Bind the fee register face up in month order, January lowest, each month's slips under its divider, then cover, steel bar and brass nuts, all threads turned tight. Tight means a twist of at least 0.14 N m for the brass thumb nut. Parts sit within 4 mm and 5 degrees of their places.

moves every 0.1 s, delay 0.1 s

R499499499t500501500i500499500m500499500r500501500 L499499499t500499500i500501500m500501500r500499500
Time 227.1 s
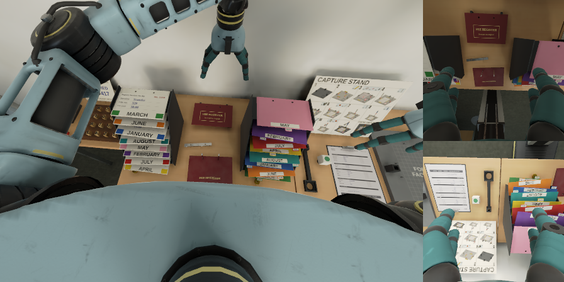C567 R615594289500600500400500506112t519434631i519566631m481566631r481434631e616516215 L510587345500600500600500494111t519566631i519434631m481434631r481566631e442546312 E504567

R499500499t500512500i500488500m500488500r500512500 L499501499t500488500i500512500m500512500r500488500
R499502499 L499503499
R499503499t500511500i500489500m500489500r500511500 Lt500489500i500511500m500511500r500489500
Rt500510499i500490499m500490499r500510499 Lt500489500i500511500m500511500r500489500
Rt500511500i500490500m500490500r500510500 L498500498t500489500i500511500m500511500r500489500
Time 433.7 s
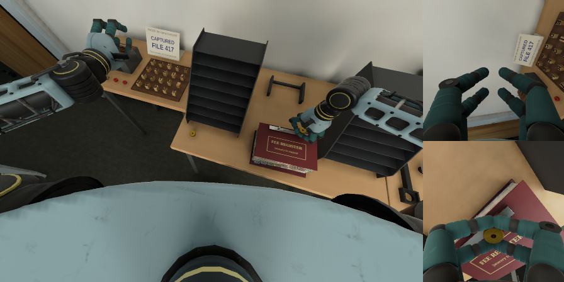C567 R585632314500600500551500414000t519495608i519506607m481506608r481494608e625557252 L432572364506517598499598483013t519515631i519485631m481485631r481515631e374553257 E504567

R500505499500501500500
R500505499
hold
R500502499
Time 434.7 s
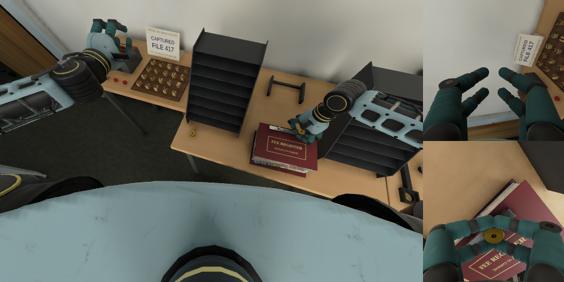C567 R585635314500600500551500414000t519495608i519507608m481506608r481494608e625557253 L432572364506517598499598483013t519515631i519485631m481485631r481515631e374553257 E504567

R500500499500568500500
R500500499500572500500t500504497i500494496m500493495r500507495
R500500499500574500500t500505497i500492495m500492494
R500500499500574500500t500506496i500491494m500491493r500508494
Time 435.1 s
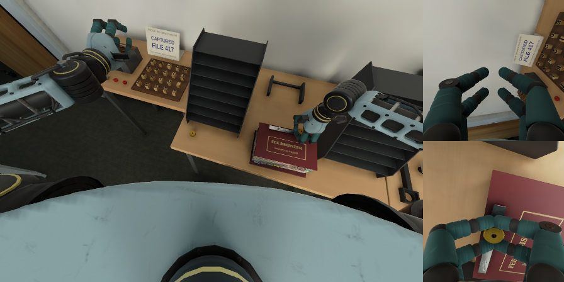C567 R585635314500600500486500401000t519495608i519506608m481506608r481495608e625558252 L432572364506517598499598483013t519515631i519485631m481485631r481515631e374553258 E504567

R499500499500574500500
R499500499500574501500
R499500500501574501500e499499503
R500499500501574500500
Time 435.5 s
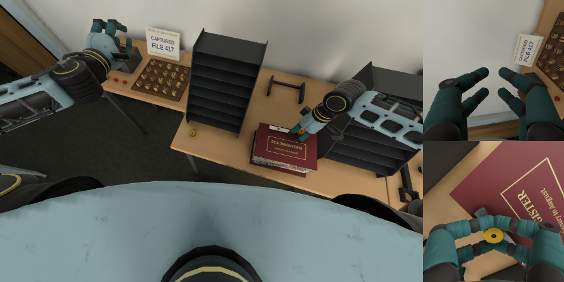C567 R585635314500600500414500448000t519495608i519506608m481506608r481495608e625559252 L432572364506517598499598483013t519515631i519485631m481485631r481515631e374553258 E504567

R500499500500574500500
R499500500500574500500
R499500500500574501500
R500500500501574501500
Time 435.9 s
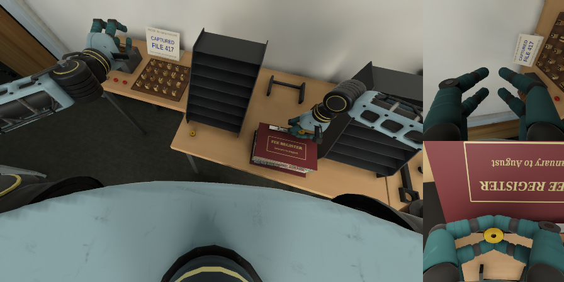C567 R585635314501600500406500534000t519495608i519506608m481506608r481495608e625558252 L432572364506517598499598483013t519515631i519485631m481485631r481515631e374553258 E504567

R500499499501574501500m500493496r500507495
R500499499500575500500
R500500499500575500500
R499500500500574500500m500493495e500499502
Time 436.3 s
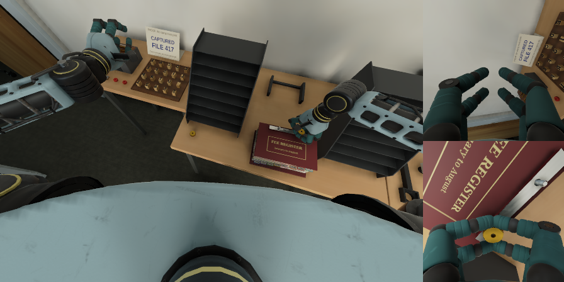C567 R585635314500600500467500595000t519495608i519506608m481503607r481496608e625559252 L432572364506517598499598483013t519515631i519485631m481485631r481515631e374553258 E504567

R499500499501574500500
R499500500501574500500
R499500500501574501500
R499500500500574501500
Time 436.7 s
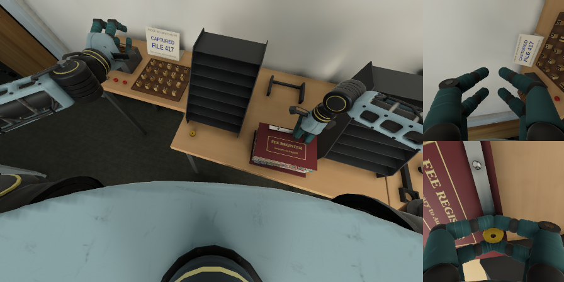C567 R585635314501600500553499585000t519495608i519506608m481503607r481496608e625559252 L432572364506517598499598483013t519515631i519485631m481485631r481515631e374553258 E504567

R499500500500574501500
R499500500500574500500
R500500500500574500500
R500500500500571500500
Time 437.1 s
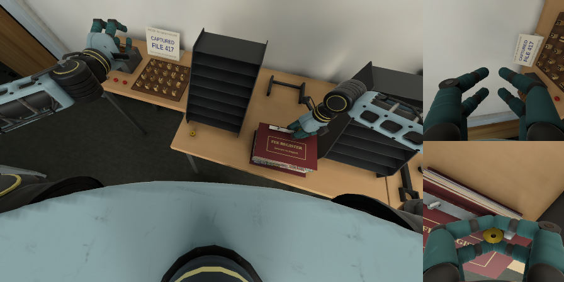C567 R585635314500600500599500512000t519495608i519506608m481504607r481496608e625560252 L432572364506517598499598483013t519515631i519485631m481485631r481515631e374553258 E504567

R500500500500556500500
R500500500500539499500
R500500500500526499500t500505497i500493495r500508494
R499499500500520500500m500492495e499508498
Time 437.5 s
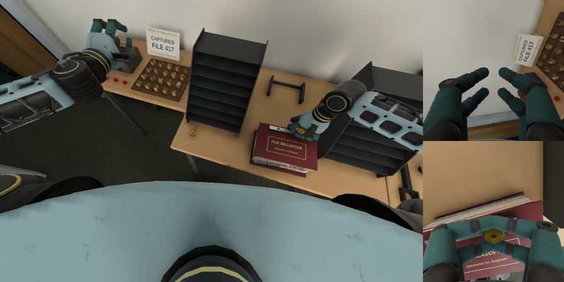C567 R585635314500600500583500444000t519497607i519503606m481504607r481497608e625560252 L432572364506517598499598483013t519515631i519485631m481485631r481515631e374553258 E504567

R498499500500516500500e496525493
R500500499500511500500i500494497m500493496r500507495e495530489
Rt500504498i500495497r500506495
Rt500503498m500494496
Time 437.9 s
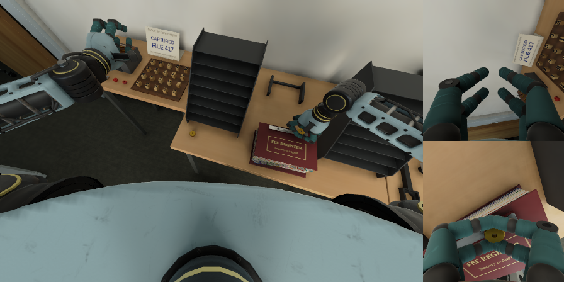C567 R585634314500600500570500428000t519497608i519504607m481504608r481497608e624566250 L432571364506517598499598483013t519515631i519485631m481485631r481515631e374553258 E504567

Rt500503498i500496497r500505496
Rt500502498m500495497
hold
hold
hold
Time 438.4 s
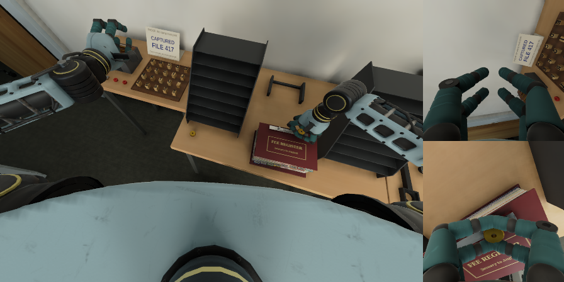C567 R585635314500600500568500427000t519497608i519503607m481503608r481496608e623568249 L432572364506517598499598483013t519515631i519485631m481485631r481515631e374553257 E504567

Ri500497498m500496498r500504497
Rt500496500i500503500m500502500r500498499
Rt500491501i500509501m500508501r500492500
Rt500489501i500511502m500511501r500490501
Rt500490501i500511502m500511501r500489501
Rt500495501m500507501r500494501
Ri500502500m500503500
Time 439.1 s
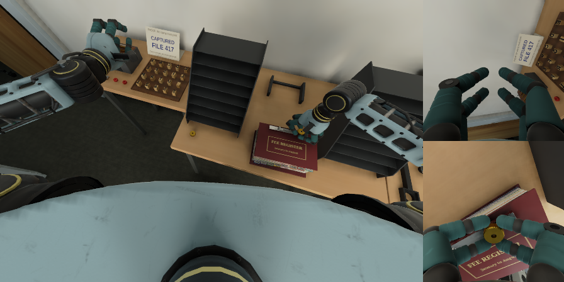C567 R585635314500600500568500427010t519487609i519513609m481512609r481488609e623568249 L432572364506517598499598483013t519515631i519485631m481485631r481515631e374553257 E504567

hold
R500499499500488500500t500501500m500499500
R500500499500465500500i500499500r500501500
R500500499500444500500
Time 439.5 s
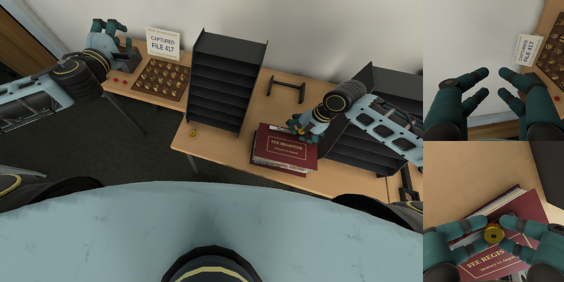C567 R585635314500600500571500429014t519485610i519515609m481515609r481485609e623568249 L432572364506517598499598483013t519515631i519485631m481485631r481515631e374553257 E504567

R500500499500433500500
R500499500500430500500
R500499500500429500500
R500499499500429500500
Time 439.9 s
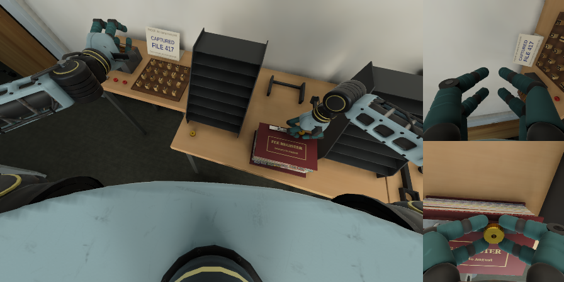C567 R585635314500600500600500493013t519486609i519514609m481514609r481486609e623568249 L432572364506517598499598483013t519515631i519485631m481485631r481515631e374553257 E504567

R501500499500429500500
R501500499500429500500
R500500499500429500500
R500499499500429500500
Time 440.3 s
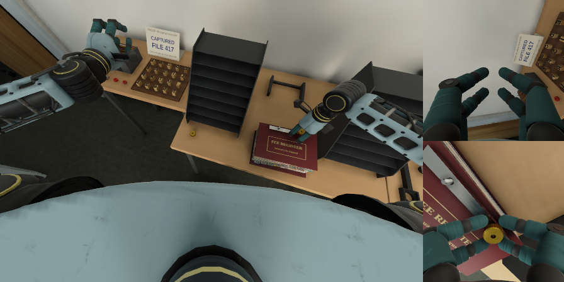C567 R585635314500600500570500571013t519486609i519514609m481514609r481486609e624567249 L432572364506517598499598483013t519515631i519485631m481485631r481515631e374553257 E504567

R500499499500429500500
R500499499500429500500
R500500499500429499500
R500500499500429499500
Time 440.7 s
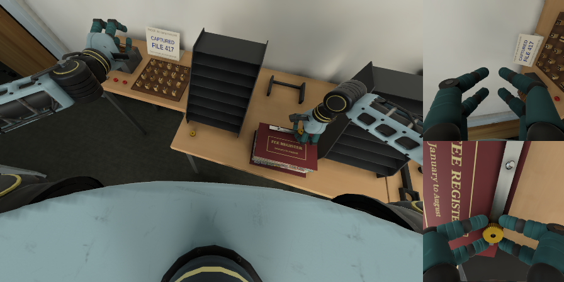C567 R585635314500600500493500600013t519486609i519514609m481514609r481486609e624566249 L432572364506517598499598483013t519515631i519485631m481485631r481515631e374553257 E504567

R500499500500429500500
R500499500499429500500
R499500499499429500500
R499500499500429499500
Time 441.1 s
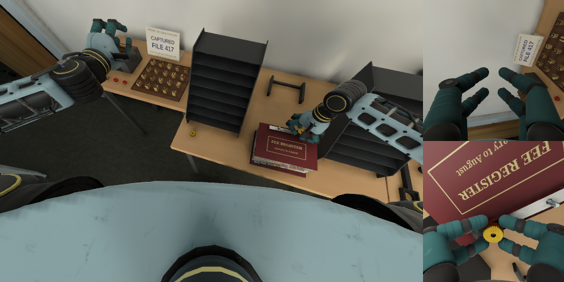C567 R586635314500600500420500560013t519486609i519514609m481514609r481486609e624566249 L432572364506517598499598483013t519515631i519485631m481485631r481515631e374553257 E504567

R500499499500429500500
R500499499500429500500e501495502
R500500499500429500500
R500500499500429499500
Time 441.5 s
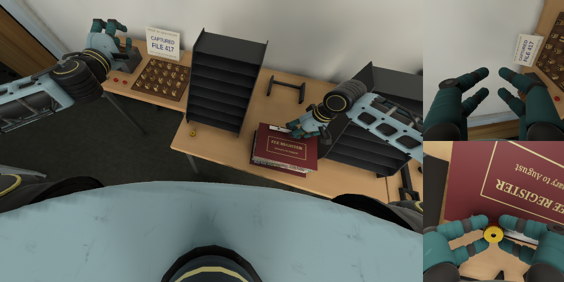C567 R585635314500600500402500479013t519486609i519514609m481514609r481486609e624565250 L432572364506517598499598483013t519515631i519485631m481485631r481515631e374553257 E504567

R500499499500429499500
R500499499500429499500
R500499499500429500500
R500499499500429500500t500505500i500495500m500495500r500505500
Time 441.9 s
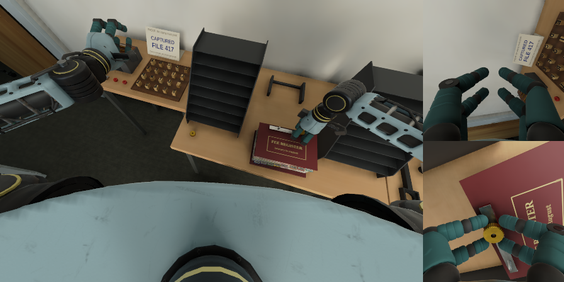C567 R585635314500600500452500412013t519486609i519514609m481514609r481486609e624564250 L432572364506517598499598483013t519515631i519485631m481485631r481515631e374553257 E504567

R500500499500429500500
R500500499500442500500t500505500i500495500r500505500
R500500499500465500500t500505500i500495500m500495500r500505500
R500499499500485500500t500505500i500495500m500495500r500505500
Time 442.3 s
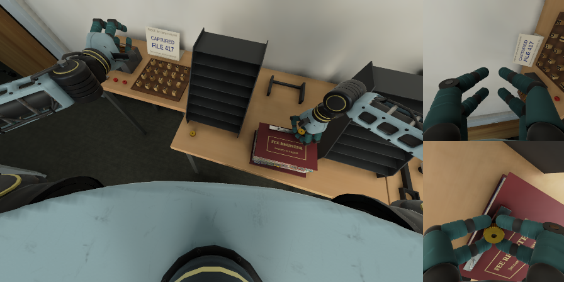C567 R585635314500600500531500405004t519490609i519510609m481510609r481490609e624563250 L432572364506517598499598483013t519515631i519485631m481485631r481515631e374553257 E504567

Rt500501499i500499499m500500499r500501499
Rt500502497i500497497m500497497r500503497
Rt500506495i500491493m500491494r500509493
R500500499501513500500t500508495i500489492m500489493r500511492
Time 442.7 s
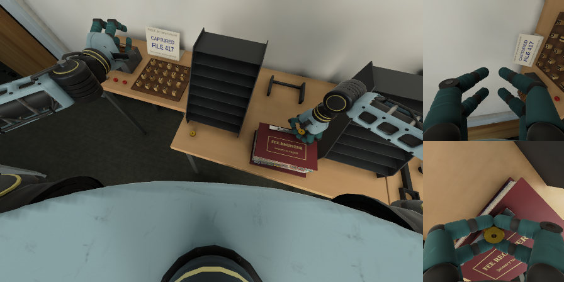C567 R585635314500600500544500410000t519493609i519508609m481508609r481493609e624563250 L432572364506517598499598483013t519515631i519485631m481485631r481515631e374553257 E504567

R500499499501536500500m500490493
R500499499500556500500
R500499499500567500500r500508494
R500499500500570500500
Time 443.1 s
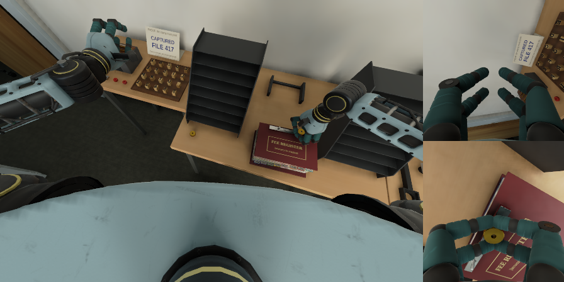C567 R585635314500600500512500401000t519495608i519506608m481506608r481495607e624564250 L432572364506517598499598483013t519515631i519485631m481485631r481515631e374553257 E504567

R500499499500571500500
R500499499500572500500
R500499499501572500500e500499501
R499499499501571500500
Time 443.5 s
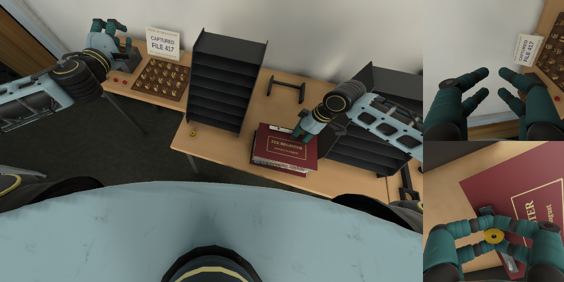C567 R585635314500600500433500425000t519495608i519506608m481506608r481495608e624565250 L432572364506517598499598483013t519515631i519485631m481485631r481515631e374553257 E504567

R499499499501571500500
R499499499500571501500
R500499500500571501500
R500499500500571501500
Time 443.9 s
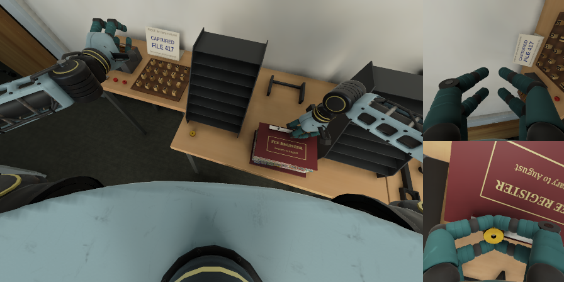C567 R585635314501600500400501502000t519495608i519506608m481506608r481495608e624564250 L432571364506517598499598483013t519515631i519485631m481485631r481515631e374553257 E504567

R500499500500571500500
R499499500501571500500
R500499500501571500500
R500499500501571501500
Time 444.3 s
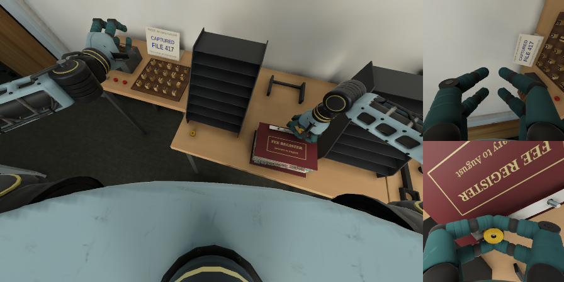C567 R585635314501600500435500576000t519495608i519506608m481506608r481495608e624566250 L432571364506517598499598483013t519515631i519485631m481485631r481515631e374553258 E504567

R500499500500571501500
R500499500500571501500
R500499500500571500500
R500499499500571500500e499500502
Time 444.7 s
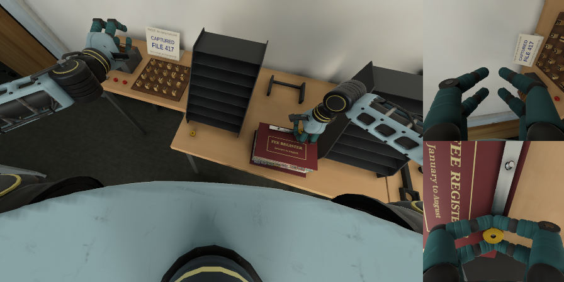C567 R585635314500600500515500599000t519495608i519506608m481506608r481495608e624567249 L432571364506517598499598483013t519515631i519485631m481485631r481515631e374553258 E504567

R500499499500571500500
R500499500501572500500
R500499500501572500500
R500499499501571500500
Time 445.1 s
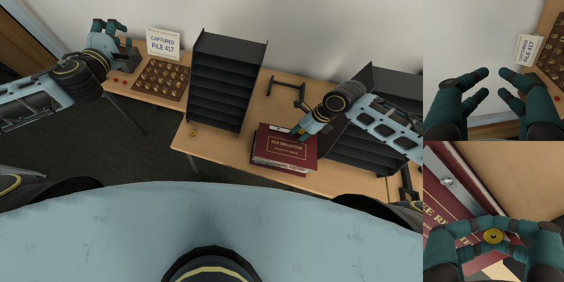C567 R585635314500600500584500554000t519495608i519506608m481506608r481495608e624567249 L432572364506517598499598483013t519515631i519485631m481485631r481515631e374553257 E504567

R500499499500571500500
R500499499500571500500
R500499500500571500500
R500499499500559500500t500505496i500493495m500492494r500507495
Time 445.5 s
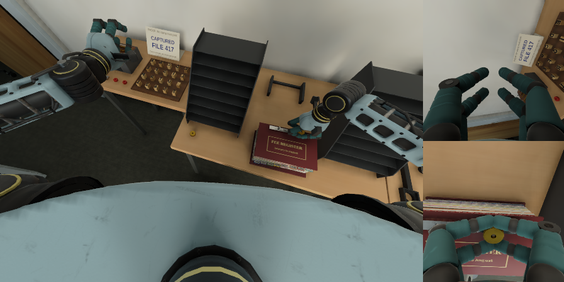C567 R585635314500600500596500471000t519495608i519506608m481506608r481495608e623568249 L432572364506517598499598483013t519515631i519485631m481485631r481515631e374553257 E504567

R500499499500536500500t500499498i500499498m500498497r500500498
R500499499500503500500t500493500i500506500m500506500r500493500
R500499500500469500500t500491501i500509501m500508501r500491501
R500499500500445500500
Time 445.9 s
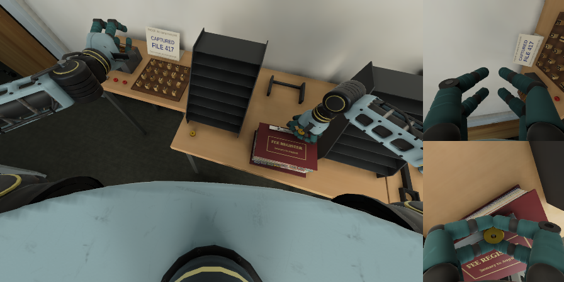C567 R585635314500600500570500429000t519493608i519507607m481507608r481494607e623569248 L432572364506517598499598483013t519515631i519485631m481485631r481515631e374553257 E504567

R500500499500433500500m500505501r500494502
R500500498500429500500t500499500i500502501r500497501
R500500499500429500500m500501500r500499500
R500500499500429500500
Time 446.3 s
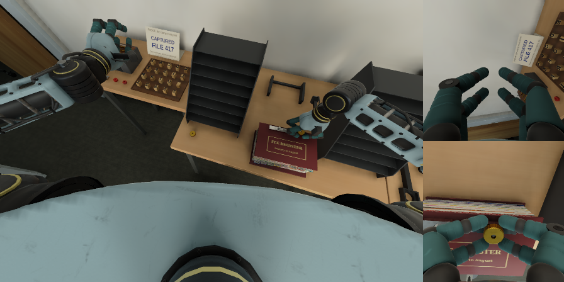C567 R585635314500600500600500493013t519486609i519514609m481514609r481486609e623568249 L432572364506517598499598483013t519515631i519485631m481485631r481515631e374553257 E504567

R500500499500429500500
R500499499500429500500
R500499499500429499500
R500499499500429499500
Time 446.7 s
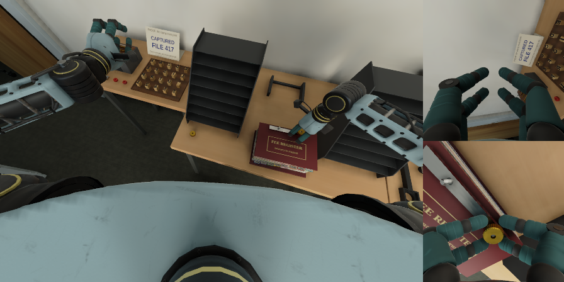C567 R585635314500600500571500570013t519486609i519514609m481514609r481486609e624567249 L432572364506517598499598483013t519515631i519485631m481485631r481515631e374553257 E504567

R500499499500429499500
R500500499499429500500
R500500499499429500500
R500500500499429500500
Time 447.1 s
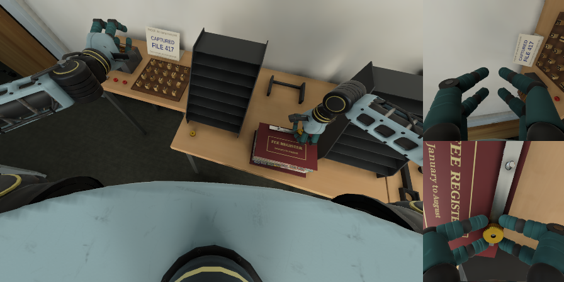C567 R585635314500600500493500600013t519486609i519514609m481514609r481486609e624567249 L432572364506517598499598483013t519515631i519485631m481485631r481515631e374553257 E504567

R500499500500429500500
R500499499500429500500
R500499499500429499500
R500500499500429499500
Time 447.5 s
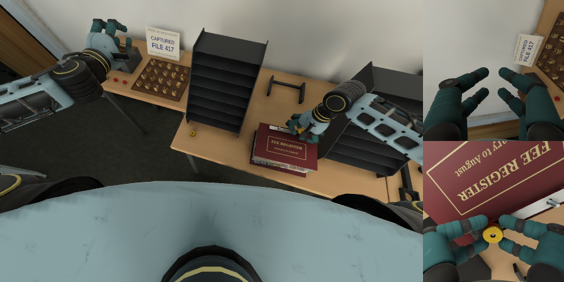C567 R585635314500600500420500561013t519486609i519514609m481514609r481486609e624566249 L432572364506517598499598483013t519515631i519485631m481485631r481515631e374553257 E504567

R500500499500429499500
R500500499500429500500
R499499499500429500500e501495502
R499499499500429500500
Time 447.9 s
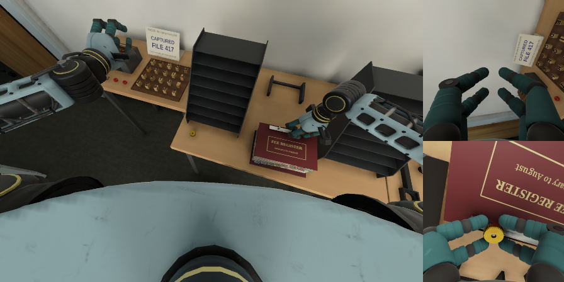C567 R585635314500600500402500480013t519486609i519514609m481514609r481486609e624566249 L432572364506517598499598483013t519515631i519485631m481485631r481515631e374553257 E504567

R500499499500429499500
R500500499500429499500
R500499499500429499500
R500500499500429500500t500505500i500495500m500495500r500505500
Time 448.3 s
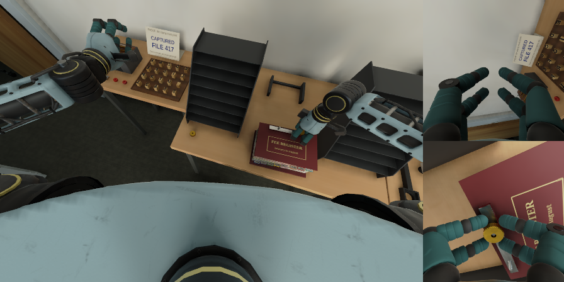C567 R585635314500600500451500413013t519486609i519514609m481514609r481486609e624564250 L432572364506517598499598483013t519515631i519485631m481485631r481515631e374553257 E504567

R500499499500429500500
R500500499500442500500t500505500i500495500m500495500
R500499499500465499500t500505500i500495500m500495500r500505500
Rt500505500i500495500m500495500r500505500
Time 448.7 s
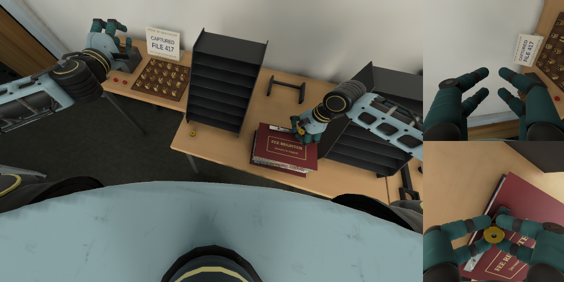C567 R585635314500600500531500405004t519490609i519510609m481510609r481490609e624564250 L432572364506517598499598483013t519515631i519485631m481485631r481515631e374553257 E504567

R500499499500496500500i500495500m500495500
Rt500501499i500498498m500499499r500501499
Rt500502497i500495495m500496496r500504496
Rt500504495i500492492m500493493r500507493
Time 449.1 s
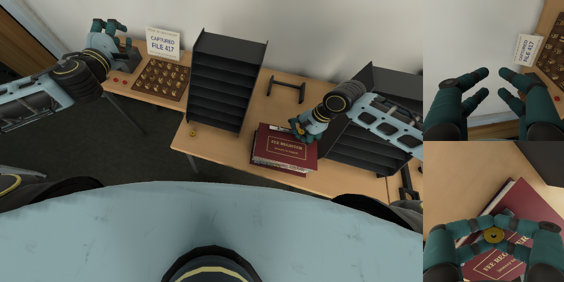C567 R585635314500600500543500410000t519494610i519508610m481507610r481493609e624564250 L432572364506517598499598483013t519515631i519485631m481485631r481515631e374553257 E504567

R500500499500513500500t500503497i500493494m500494495r500506495
R499499498500536500500t500504498m500494496r500506496
R499499498501556500500t500504498i500493495r500506496
R499499498501567500500i500493495m500493495r500507495
